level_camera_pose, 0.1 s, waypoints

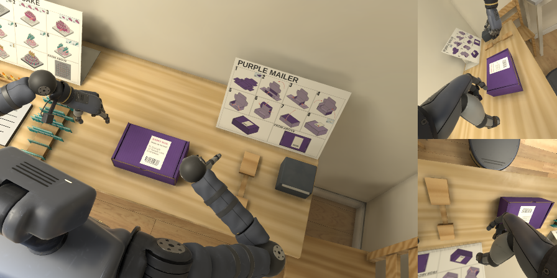R 100 1101 461, 59 49 65, -55 82 -12, 40, tips 15 9 125, 15 84 126, 7 44 74, -9 40 66, -22 39 60. L -289 1072 581, 0 100 0, -100 0 -6, 47, tips 15 -4 125, 15 -89 126, 6 -44 74, -10 -40 66, -21 -39 59. Base. Camera 1265, 8 89 44, 100 -9 0
R525775365559549565445582488040t500500500i500500500m500500500r500500500l500500500 L428768395500600500400500494047t500500500i500500500m500500500r500500500l500500500 B500500500

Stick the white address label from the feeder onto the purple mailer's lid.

done
